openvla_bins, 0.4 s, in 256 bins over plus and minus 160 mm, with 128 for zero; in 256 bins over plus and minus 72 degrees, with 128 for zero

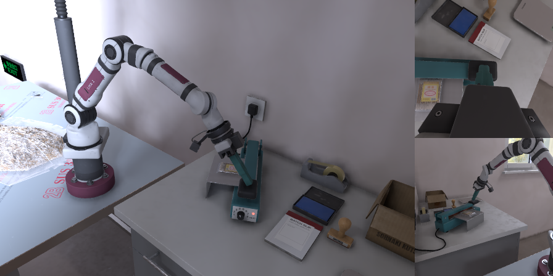R 111 115 855, 50 84 21, -24 37 -90, 0. Camera 628, 5 -88 -47

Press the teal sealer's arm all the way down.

131 98 118 128 128 128 0
